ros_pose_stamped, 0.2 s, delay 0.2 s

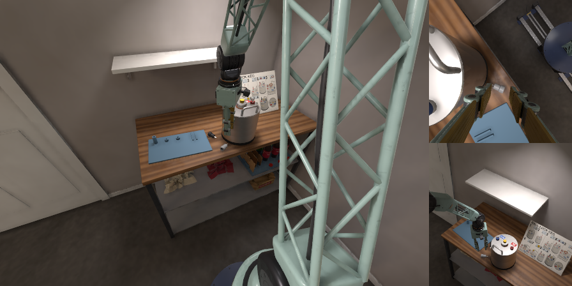R 643 -168 171, 4 -8 -100, -71 70 -8, 46. Camera 57 176 658, 69 -31 -66, -41 -91 0
pose: {position: {x: 0.6426, y: -0.1675, z: 0.1714}, orientation: {x: -0.385, y: 0.922, z: -0.043, w: 0.006}}
gripper: {position: 0.0458}

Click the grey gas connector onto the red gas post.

pose: {position: {x: 0.6470, y: -0.1565, z: 0.1341}, orientation: {x: -0.598, y: 0.800, z: -0.052, w: -0.004}}
